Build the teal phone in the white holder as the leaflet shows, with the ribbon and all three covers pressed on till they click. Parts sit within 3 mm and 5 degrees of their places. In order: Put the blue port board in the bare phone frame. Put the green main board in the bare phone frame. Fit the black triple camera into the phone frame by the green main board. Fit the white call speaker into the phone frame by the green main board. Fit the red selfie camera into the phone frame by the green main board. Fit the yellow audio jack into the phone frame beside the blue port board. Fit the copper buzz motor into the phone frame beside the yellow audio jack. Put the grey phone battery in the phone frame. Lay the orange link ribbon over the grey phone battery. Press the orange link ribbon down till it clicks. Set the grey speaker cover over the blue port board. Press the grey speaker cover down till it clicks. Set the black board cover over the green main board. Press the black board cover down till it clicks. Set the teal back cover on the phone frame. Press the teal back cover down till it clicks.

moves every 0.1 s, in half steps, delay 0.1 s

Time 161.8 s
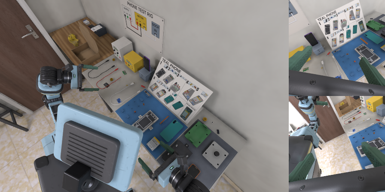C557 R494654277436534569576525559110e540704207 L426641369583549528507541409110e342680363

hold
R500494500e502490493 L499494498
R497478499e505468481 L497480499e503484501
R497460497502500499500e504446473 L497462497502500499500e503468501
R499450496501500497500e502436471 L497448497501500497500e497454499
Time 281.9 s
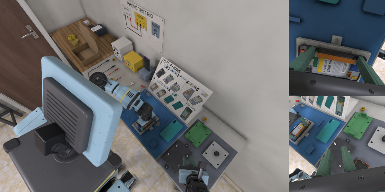C557 R539686274506571570600500491023e513645161 L490728335502600500423501436096e424652371

L500502500
hold
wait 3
L500500500500500500505
hold
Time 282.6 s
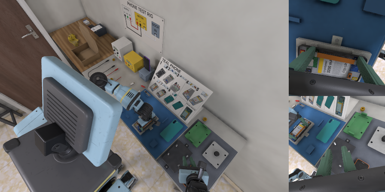C557 R539686274506571570600500491023e513645161 L490729336502600500423501436096e424653371

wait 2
L500498500
L498494501
L498486501
L498482504
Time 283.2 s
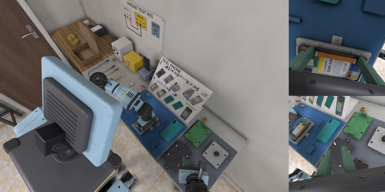C557 R539686274506571570600500491023e513645161 L490728336502600500423501436101e424652371

L498484504500500500507
hold
hold
hold
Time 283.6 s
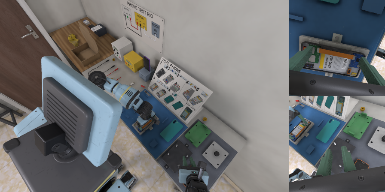C557 R539686274506571570600500491023e513645161 L490725336502600500423501436108e423651371

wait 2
L500500500498494497460
L500500500495486496460
L501498502492476493460
L503498500489470488460
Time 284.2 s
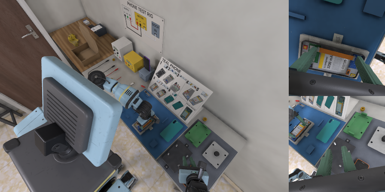C557 R539686274506571570600500491023e513645161 L490725336504600497428501431082e423651372

L501498502488468487460
L501498502489468486460
L501498502491466484461
L501498502492466486500
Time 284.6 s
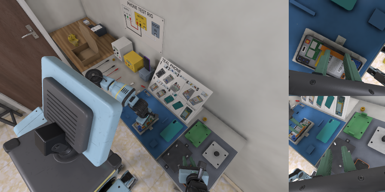C557 R539686274506571570600500491023e513645161 L490725336514599492444501417032e417652377

L501500502492466486500
L500500500493466485500
L498500501493466485500e480494513
L501498502495468484500
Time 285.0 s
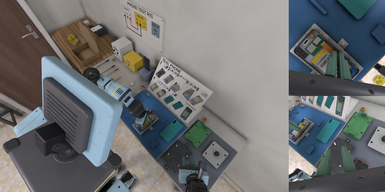C557 R539686274506571570600500491023e513645161 L491725337529595492470502405004e412653380

L501498502497468482500
L500498500497466482500
L498500501498466484500
L498498501499466483500
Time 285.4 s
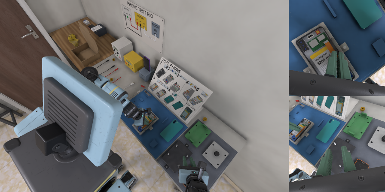C557 R539686274506571570600500491023e513646161 L491725337543590499495501400004e409653382

L500498500502466483500
L500500500502466483500e505518496
L500500500502466483500
L498500501503466485500
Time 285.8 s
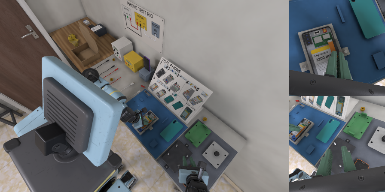C557 R539686274506571570600500491023e513646161 L491724338553584512520502402004e408657382

L498500501506466485500
L500498503508466484500e525522486
L500500500508466484500
L500500500509466486500
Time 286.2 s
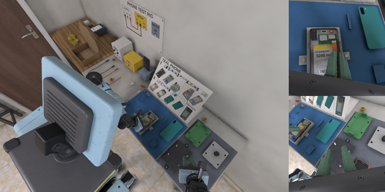C557 R539686274506571570600500491023e513646161 L490724338558576530544502410004e412662380

L500500500508468487500
L498506501507472490500
L498514501507482492500e524516479
L500520500505490496500
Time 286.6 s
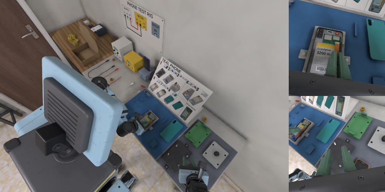C557 R539686274506571570600500491023e513646161 L490725338556568546563501422004e418668375

L500520500
L497520500
L497520500
L498522501
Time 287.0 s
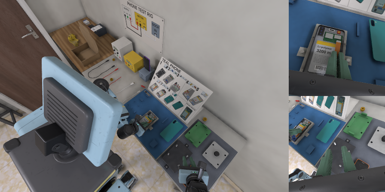C557 R539686274506571570600500491023e513646161 L490727338557566549565501424004e420670373

L498522501
hold
L497516502
L494508502
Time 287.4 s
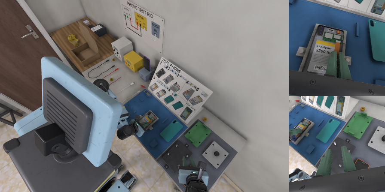C557 R539686273506571570600500491023e513646161 L490727338558565550565501424004e420670373

L488494501
L479482499
L465474494
L452478489500500500540e488486511
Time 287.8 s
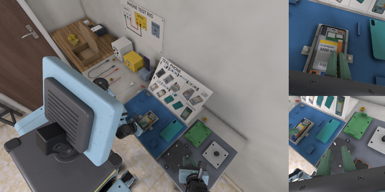C557 R539686274506571570600500491023e513646161 L487725338556567549565502424004e419669374

L457486490500500500540e490490507
L471494495500498500540
L486500498500498500540
L494502499500500503538
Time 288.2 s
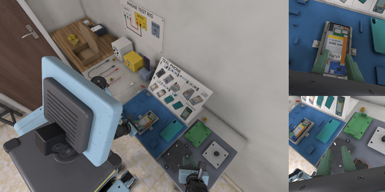C557 R539686274506571570600500491023e513646161 L479722336556566549565501424045e417668376

hold
L501500502500500500500
hold
hold
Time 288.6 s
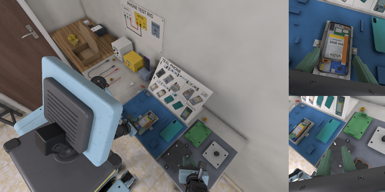C557 R539686274506571570600500491023e513646161 L479723336556567549565502424076e417668376

hold
L502502516498500501507
L506502538498502504500
L512502566496502505500
L517502588493502508500e442472536
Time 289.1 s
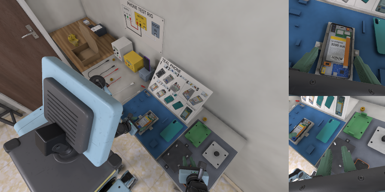C557 R539686274506571570600500491023e513646161 L480723340555568549565502424083e414667378

L518502599492500509500e438470534
L517502602492502509500e442478526
L519502604492502509500e449480522
L517504602493502510500e461482517
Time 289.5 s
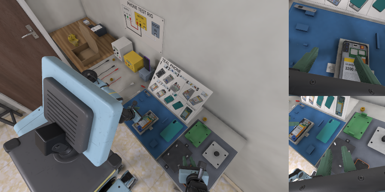C557 R539686274506571570600500491023e513646161 L484723360551574544564502423083e401661386

L517502602494502509500e467484513
L519502604493500508500e478488507
L520500603493500508500e488488504
L517506602493502510500
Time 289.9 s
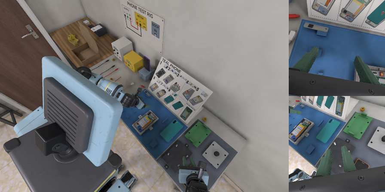C557 R539686274506571570600500491023e513646161 L487723379546579540563502422083e395658388

L515512592494502509500
L515516579495500506500
L509522551495500504500
L504518525
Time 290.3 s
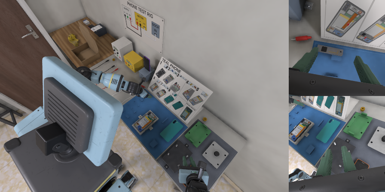C557 R539686274506571570600500491023e513646161 L491726402540585535563502422083e395659388

L500512507
L501502502501500502500
hold
hold
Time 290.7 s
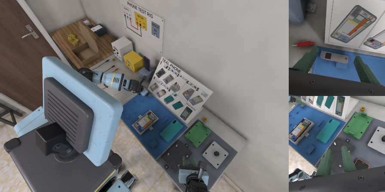C557 R539686274506571570600500491023e513646161 L492728405540585534562502422083e396660388

L501508504
L502514506500500497500
L502516506
L501514504
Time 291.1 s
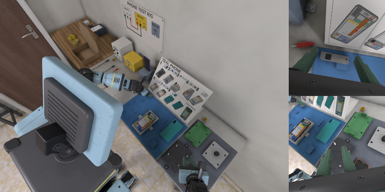C557 R539686274506571570600500491023e513646161 L492729406540585534562502422083e396661388

L500512503
hold
L500502500
L500500500500500500497
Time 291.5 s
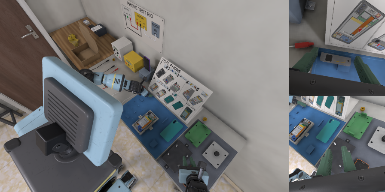C557 R539686274506571570600500491023e513646161 L492732407540585534562502422083e397663388

hold
hold
L500500500500500500497
hold
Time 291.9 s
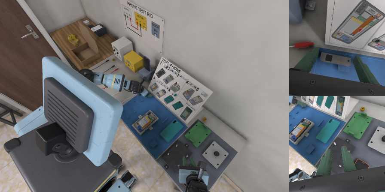C557 R539686274506571570600500491023e513646161 L492732407540585534562502422080e397663388

L500500500500500500497
hold
L500500500500500500497
hold
